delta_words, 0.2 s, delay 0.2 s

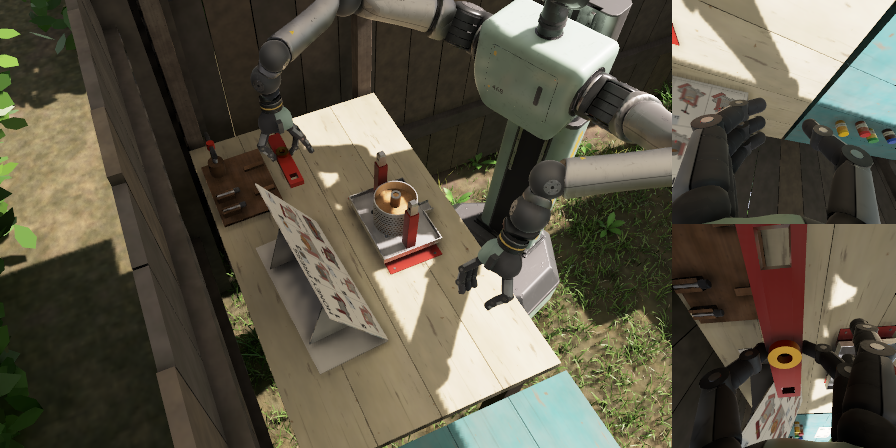R -195 1194 1118, 8 98 -19, 92 0 40, 33, tips 0 -26 144, 23 80 145, 0 25 146, -23 78 145. L 276 1143 631, -32 91 -26, 63 0 -77, 43, tips 0 31 145, 23 -29 146, 0 -29 146, -23 -29 146. Base. Camera 1366, -3 81 59, 100 4 0

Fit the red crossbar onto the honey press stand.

R right 94 up 66 near 43 cw 1 close 15t500532485i500498500m500452471r500499499 L right 0 tipaway 0 open 1t500500500i500500500m500500500r500500500 B500500500
